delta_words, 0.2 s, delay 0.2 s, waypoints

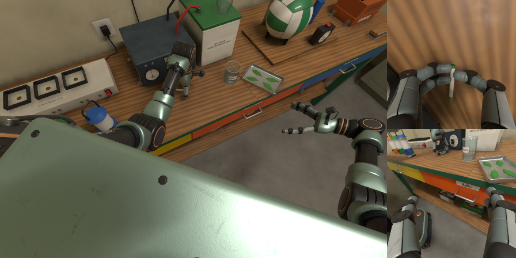R 405 612 332, -82 37 43, 49 8 87, 126, tips 0 -75 146, 12 74 147, -12 74 147. L -36 660 511, 0 100 7, 1 7 -100, 2, tips 0 12 129, 12 -8 130, -12 -8 130. Camera 660, 0 91 42, 100 0 0

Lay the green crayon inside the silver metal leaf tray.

R left 3 up 2 away 2 tipaway 1 ccw 1 tipright 1t500503500i500497500m500497500 L up 1 away 1 tipnear 1 close 2t500498499i500502499m500502499
